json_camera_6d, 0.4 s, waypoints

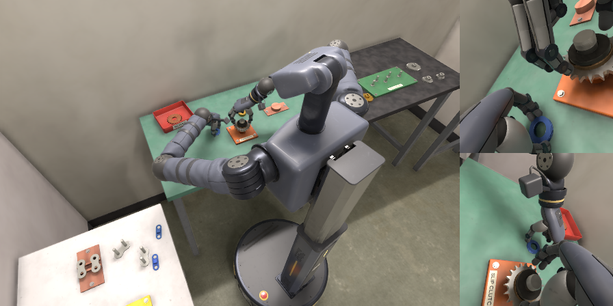R 56 -154 1338, 3 63 78, -100 -3 7, 59, tips 15 10 124, 24 83 125, 6 84 125, -10 41 63, -22 40 57. L -71 -113 1402, 3 63 78, -24 76 -60, 39, tips 15 -20 124, 23 -73 125, 6 -74 125, -9 -40 58, -21 -39 53. Base. Camera 1031, -3 -63 -78
{"right": {"position": [0.056, -0.154, 1.338], "rotation": [-0.067, 0.778, -0.625, -0.997, -0.034, 0.066], "gripper": 0.059, "thumb": [0.015, 0.010, 0.124], "index": [0.024, 0.083, 0.125], "middle": [0.006, 0.084, 0.125], "ring": [-0.010, 0.041, 0.063], "little": [-0.022, 0.040, 0.057]}, "left": {"position": [-0.071, -0.113, 1.402], "rotation": [0.970, 0.169, -0.174, -0.240, 0.761, -0.602], "gripper": 0.039, "thumb": [0.015, -0.020, 0.124], "index": [0.023, -0.073, 0.125], "middle": [0.006, -0.074, 0.125], "ring": [-0.009, -0.040, 0.058], "little": [-0.021, -0.039, 0.053]}, "base": [0.000, 0.000, 0.000]}

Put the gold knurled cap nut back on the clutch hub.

{"right": {"position": [0.057, -0.204, 1.330], "rotation": [-0.078, 0.773, -0.629, -0.996, -0.042, 0.072], "gripper": 0.052, "thumb": [0.015, 0.014, 0.124], "index": [0.024, 0.080, 0.125], "middle": [0.006, 0.080, 0.125], "ring": [-0.010, 0.041, 0.066], "little": [-0.021, 0.039, 0.060]}, "left": {"position": [-0.071, -0.120, 1.393], "rotation": [0.970, 0.169, -0.174, -0.241, 0.762, -0.602], "gripper": 0.025, "thumb": [0.016, -0.029, 0.123], "index": [0.023, -0.069, 0.125], "middle": [0.006, -0.069, 0.124], "ring": [-0.010, -0.041, 0.056], "little": [-0.021, -0.040, 0.052]}, "base": [0.000, 0.000, -0.001]}
